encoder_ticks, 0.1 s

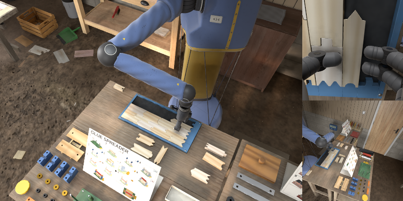R joints 85 45 -112 121 -70 -16 12, 576 -221 28, 0 0 -100, -89 46 0, 34, tips 0 -29 159, 15 27 160, -15 27 161. Torso joints 780. Base. Camera 1330 -368 1326, -58 -3 -81, -4 100 -1
3020,2561,775,3428,1251,1866,2181,34,0,-29,159,15,27,160,-15,27,161,780,0,0,2048

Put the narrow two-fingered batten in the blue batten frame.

3021,2561,776,3429,1250,1867,2181,35,0,-30,159,15,28,160,-15,28,161,780,0,0,2048
